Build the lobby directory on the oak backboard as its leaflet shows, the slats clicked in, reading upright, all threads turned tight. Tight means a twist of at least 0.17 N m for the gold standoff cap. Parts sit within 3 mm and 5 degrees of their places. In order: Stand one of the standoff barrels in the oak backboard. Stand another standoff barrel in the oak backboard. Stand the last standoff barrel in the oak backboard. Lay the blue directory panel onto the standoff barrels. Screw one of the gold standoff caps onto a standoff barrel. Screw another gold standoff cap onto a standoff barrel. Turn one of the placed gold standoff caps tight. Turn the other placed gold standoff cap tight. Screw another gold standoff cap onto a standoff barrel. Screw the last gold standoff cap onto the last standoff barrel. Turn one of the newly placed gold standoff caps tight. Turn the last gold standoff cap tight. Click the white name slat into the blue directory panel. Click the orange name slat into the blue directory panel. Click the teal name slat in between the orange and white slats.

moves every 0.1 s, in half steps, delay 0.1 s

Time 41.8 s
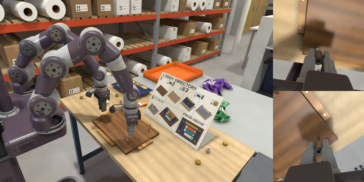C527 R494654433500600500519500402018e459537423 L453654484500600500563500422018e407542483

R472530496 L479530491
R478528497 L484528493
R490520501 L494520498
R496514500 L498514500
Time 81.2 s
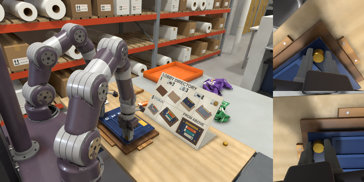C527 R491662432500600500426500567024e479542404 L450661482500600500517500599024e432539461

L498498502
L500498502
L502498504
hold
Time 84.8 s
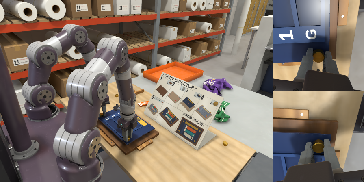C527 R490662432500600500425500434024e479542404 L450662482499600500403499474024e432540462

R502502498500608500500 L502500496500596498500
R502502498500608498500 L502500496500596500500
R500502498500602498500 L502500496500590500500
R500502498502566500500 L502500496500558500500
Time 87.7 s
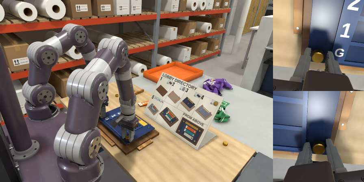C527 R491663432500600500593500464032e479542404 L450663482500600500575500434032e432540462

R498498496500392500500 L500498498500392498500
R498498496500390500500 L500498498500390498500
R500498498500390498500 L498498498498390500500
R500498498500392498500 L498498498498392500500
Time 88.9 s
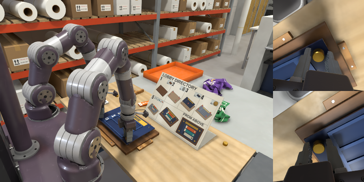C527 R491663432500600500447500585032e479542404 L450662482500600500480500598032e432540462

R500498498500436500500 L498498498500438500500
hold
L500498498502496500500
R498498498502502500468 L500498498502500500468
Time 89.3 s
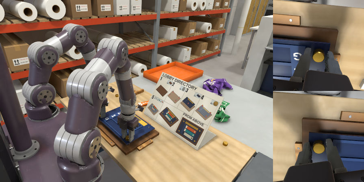C527 R491662432500600500419500558032e479542404 L450662482500600500444500583032e432540462

hold
R498498498500500500500
hold
R498498498500508500500 L500498496500508500500
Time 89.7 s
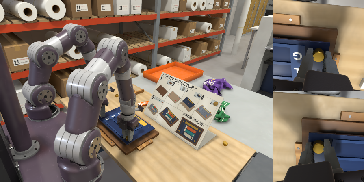C527 R491662432500600500419500558024e479542404 L450662482500600500444500583024e432540462

R500498498500546500500 L500498496500546500500
R500498498500588500500 L500498496500588500500
R498498498500606500500 L500498496500606500500
R498498498500608500500 L498498498500610500500
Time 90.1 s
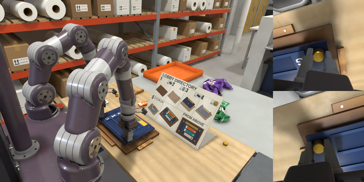C527 R491662432500600500462500592024e479542404 L450662482500600500496500600024e432540462

R498498498500608500500 L498498498500608500500
R498498498500610500500 L498498498502610502500
R498498498500610500500 L500498498502610500500
R498498498500610500500 L500498500500610500500
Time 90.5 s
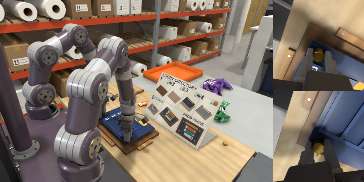C527 R491662432500600500542500591024e479542403 L450662482500600500571500570024e432540462

R498498498500610500500 L500498500500610500500
R498498498502610500500 L500498500502610500500
R498498500500610500500 L500498500502610500500
R500498500500610500500 L500498500502608500500
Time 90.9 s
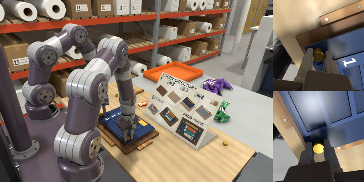C527 R491663432500600500596500530024e479542403 L450662482500600500600500494024e432540462

R500498500502610500500 L502498500502610500500
R500498500502608500500 L502498500502610500500
R500498500500610500500 L502498500502610500500
R500498500500610500500 L502498500502610500500
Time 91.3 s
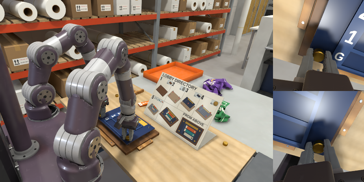C527 R490663432500600500586500449024e479542403 L450662482500600500562500422024e432540462

R500498500502610498500 L504498500502608500500
R500498500502610498500 L504498500502608500500
R500498500502608500500 L504498500502610500500
R500498498502610500500 L504498498502610500500
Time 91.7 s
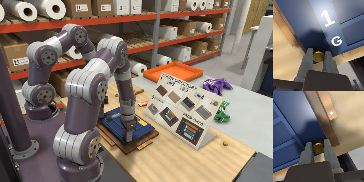C527 R490663432500600500520500402024e479542403 L450662482500600499484499401024e432540462

R500498498502610500500 L504498498502610500500
R500498498502608500500 L504498498502610498500
R500498498502608500500 L504498498502610498500
R500498498502610500500 L504498496502610498500
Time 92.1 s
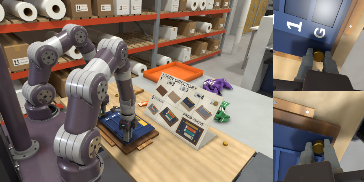C527 R490663432500600500441500419024e479542403 L450662482499600500416499446024e432540462

R500498498502610500500 L502498496502608498500
R500498498502610500500 L502498496502610498500
R500498498500608498500 L502498496502610500500
R500498498500602498500 L502498496500602500500
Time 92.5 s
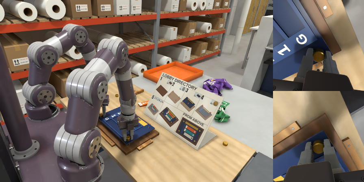C527 R491663432500600500401500489024e479542403 L450663482500600501403499525024e432540462

R500498498502564500500 L500498496500562500500
R500498498502522500500 L500498496500522500500
hold
hold
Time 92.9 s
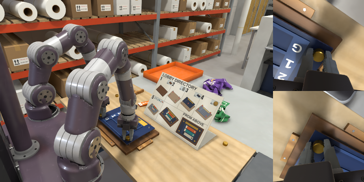C527 R491663432500600500402500518024e479542403 L450663482500600500414500552024e432540462

R500498498500500500510 L500498496500498500510
R500498498500500500508 L500498496500498500508
hold
hold
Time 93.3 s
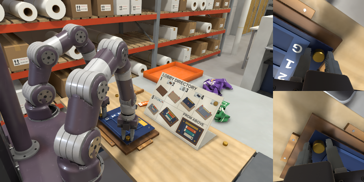C527 R491663432500600500402500518032e479542403 L450662482500600500414500551032e432540462

R498500498500492500500 L500498498500492500500
R498500498500454500500 L500498498500454500500
R500498498500412500500 L500498498500412498500
R500498498500394500500 L498498498500394498500
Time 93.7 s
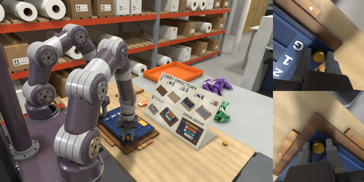C527 R491663432500600500401500484032e479543403 L450662482500600500402500519032e432540462

R500498498500390500500 L498498498500390500500
R500498498500390500500 L500498498498390500500
R500498498500390500500 L500498498498390500500
R498498498500390500500 L500498498500390500500
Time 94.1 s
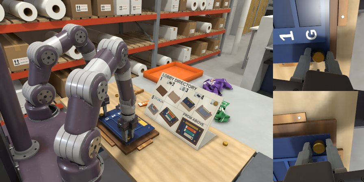C527 R491663432500600500446500416032e479542403 L450662482500600500420500440032e432540462

R498498496500390500500 L500500498500392500500
R500500496500390500500 L500498498500392500500
R500500498500392500500 L500498498500390500500
R500498498500392500500 L500498498500390500500
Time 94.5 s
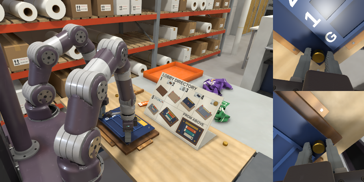C527 R490663432500600500526500403032e479542403 L450662482500600500490500400032e432540462

R500498498498390500500 L498498498500392498500
R500498498498390500500 L498498498500390498500
R498498498500390500500 L500498498498390500500
R500498498500390500500 L500498498498392500500
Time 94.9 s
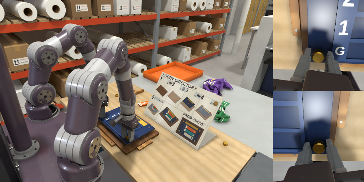C527 R490663432500600500589500454032e479542403 L450662482500600500567500426032e432540462

R500500498500390500500 L500498498500390500500
R500500498500392500500 L500498498500390500500
R500498498500392500500 L500498498500390498500
R500498498500390500500 L500498498500390498500
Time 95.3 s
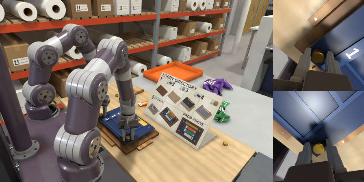C527 R491663432500600500594500535032e479542403 L450662482500600500600500500032e432540462

R498498498500390500500 L500498496500390500500
R498498498500392500500 L500498496500392500500
R500498498500390500500 L498498498500392500500
R500498498500390500500 L498498498500390498500
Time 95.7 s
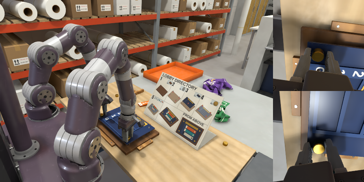C527 R490663432500600500537500593032e479542403 L450662482500600500567500574032e432540462

R500498498500390500500 L500498498500390498500
R500498498500392500500 L500498498500392500500
R500498498500392500500 L500498498500390500500
R500500498502390500500 L500498498500390500500
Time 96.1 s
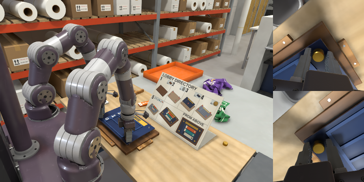C527 R491663432500600499456500590032e479542403 L450662482500600500490500599032e432540462

R500500498502398500500 L498498498500400500500
R498498498500438500500 L498498498500438500500
R498498498500478500500 L500498498500478500500
R500498498
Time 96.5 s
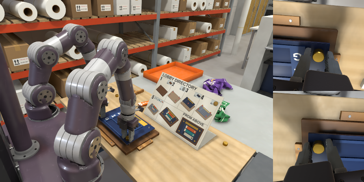C527 R490663432500600500418500558032e479542403 L450662482500600500444500583032e432540462

R500498498500502500468 L500500498500500500468
hold
hold
hold
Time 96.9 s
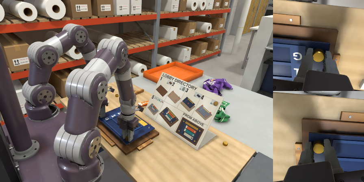C527 R491663432500600500419500558024e479542403 L450662482500600500444500583024e432540462

R500498498500508500500 L500498498500508500500
R500498498502546500500 L500498498502548500500
R500500498502588500500 L500498498502588500500
R500500498500606500500 L500498498500606500500
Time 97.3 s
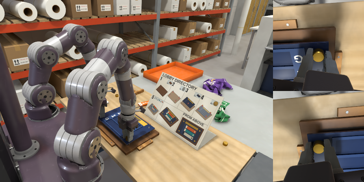C527 R491663432500600500443500582024e479542403 L450662482500600500475500597024e432540462

R500500498500608500500 L500498498500610500500
R500500498500608500500 L500498498502610500500
R500498498500610500500 L500498498502608500500
R500498498500610500500 L500498500502610500500
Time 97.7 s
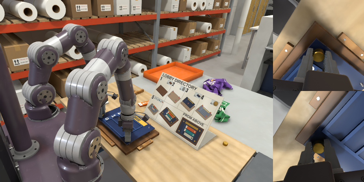C527 R491663432500600500523500597024e479542403 L450662482500600500555500583024e432540462

R500500498500608500500 L500498500502610500500
R500500498500610500500 L500498500502608500500
R500500498500610500500 L500498500502608500500
R500500498500610498500 L500498500502610500500
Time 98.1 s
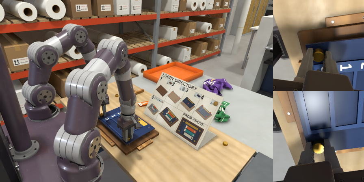C527 R491663432500600500587500548024e479543403 L450662482500600500599500515024e432540462

R500498498500610498500 L500498500502610500500
R500498498502610500500 L502498500502610500500
R500500498502608500500 L502498500502610500500
R500500498500608500500 L502498500502610500500
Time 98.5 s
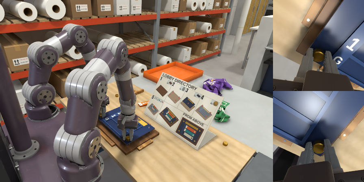C527 R491663432500600500595500468024e479543403 L450663482500600500577500437024e432540462

R500500498500610500500 L502498500502608500500
R500500498500610500500 L502498500502608500500
R500498498500610500500 L502498500502610500500
R500498498500608500500 L502498500502610500500
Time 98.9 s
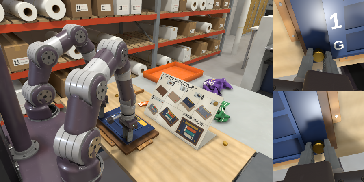C527 R491663432500600500540500408024e479543403 L450663482500600499505499400024e432540462

R500500498500608498500 L502498498502610500500
R500500498500610498500 L502498498502610500500
R500500498502610500500 L502498498502610500500
R500498498502608500500 L502498498502610498500
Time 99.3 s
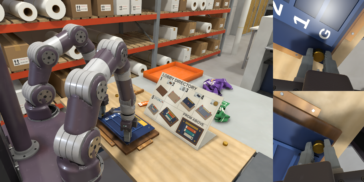C527 R491663432500600500459500409024e479543403 L450663482499600500430499429024e432540462

R500498498502610500500 L502498498502610498500
R500498498502610500500 L502498498502608498500
R500498498502608498500 L502498498502608500500
R500500498500610498500 L502498496502610500500
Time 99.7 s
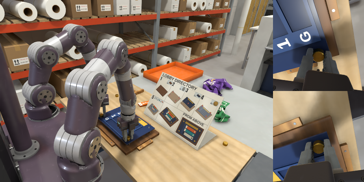C527 R491663432500600500405500469024e479543403 L450663482499600500400499504024e432540462

R500500498500602500500 L502498496500602498500
R500500498502562500500 L500498496500562500500
R500498498502522500500 L500498496500522500500
R500498498500504500500
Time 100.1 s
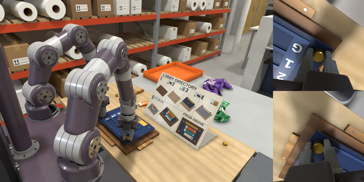C527 R491663432500600500402500518024e479543403 L450663482500600500414500551024e432540462

hold
L500498498500500500500
hold
R500498498500500500510 L500498498500500500510
R500498498500500500508 L500498498500500500508
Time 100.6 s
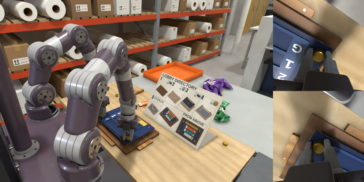C527 R491663432500600500402500518034e479543403 L450663482500600500414500551026e432540462

hold
R498500498
R498500498500492500500 L500500496500492500500
R500498498500454500500 L500500496500454498500
